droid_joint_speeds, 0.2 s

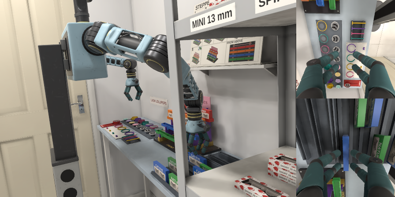R joints 58 62 -98 95 -112 55 41, 403 -325 78, 0 0 -100, -100 1 0, 21, tips 18 -19 131, 19 19 131, -19 19 131, -19 -19 131. L joints 75 78 -94 126 -104 77 -130, 368 294 245, 1 0 -100, -100 -1 -1, 32, tips 19 24 131, 19 -24 132, -19 -25 132, -19 24 131. Torso joints 900. Base. Camera -145 -1118 451, 39 91 -14, 91 -41 -9

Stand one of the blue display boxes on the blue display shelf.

[-0.14, -0.15, -0.03, -0.23, -0.04, -0.16, -0.02, 0.81, 0.000, 0.000, 0.000, 0.000, 0.000, 0.000, 0.000, 0.000, 0.000, 0.000, 0.000, 0.000, 0.00, 0.00, 0.00, 0.00, 0.00, 0.00, 0.00, 0.72, 0.000, 0.000, 0.000, 0.000, 0.000, 0.000, 0.000, 0.000, 0.000, 0.000, 0.000, 0.000, 0.000, 0.000, 0.000, 0.00]
